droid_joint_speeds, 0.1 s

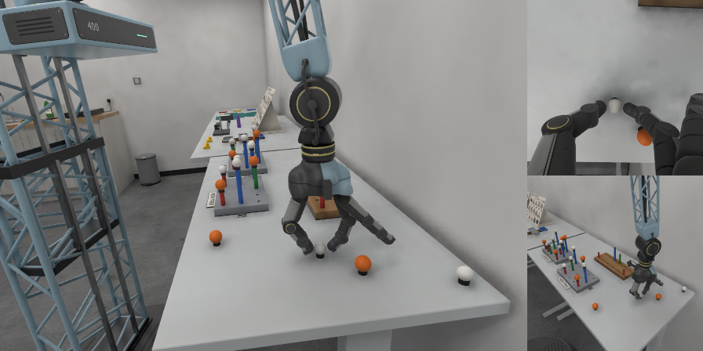R joints 20 71 2 98 -10 11 -21, 647 -183 34, 0 1 -100, 98 21 1, 28, tips 0 -27 176, 30 122 159, 0 24 178, -30 124 157. Torso joints 843. Camera 635 -721 364, -16 93 -32, 99 14 -8

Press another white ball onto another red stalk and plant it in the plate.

[0.00, 0.00, 0.00, 0.00, 0.00, 0.00, 0.00, 0.88, 0.000, 0.014, 0.000, 0.000, 0.000, 0.000, 0.000, -0.015, 0.000, 0.000, 0.000, 0.000, 0.000]
